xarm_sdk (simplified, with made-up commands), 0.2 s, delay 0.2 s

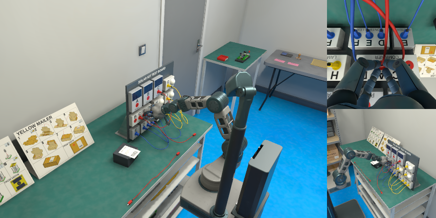R 648 -153 193, 82 3 -58, 39 72 58, 11, tips 0 -14 157, 17 0 161, 0 16 157, -16 0 158. Base. Camera -320 1044 1214, 49 -69 -53, -80 -60 4
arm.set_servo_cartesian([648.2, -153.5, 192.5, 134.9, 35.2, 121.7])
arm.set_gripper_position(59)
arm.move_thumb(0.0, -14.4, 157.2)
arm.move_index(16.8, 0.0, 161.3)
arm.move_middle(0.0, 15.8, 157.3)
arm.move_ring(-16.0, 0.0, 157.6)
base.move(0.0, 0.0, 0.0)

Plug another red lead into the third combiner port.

arm.set_servo_cartesian([658.3, -153.4, 194.5, 133.7, 35.9, 120.8])
arm.set_gripper_position(0)
arm.move_thumb(0.0, -9.2, 156.1)
arm.move_index(4.5, 0.0, 156.5)
arm.move_middle(0.0, 15.7, 157.3)
arm.move_ring(-16.6, 0.0, 157.6)
base.move(0.2, 0.0, 0.0)
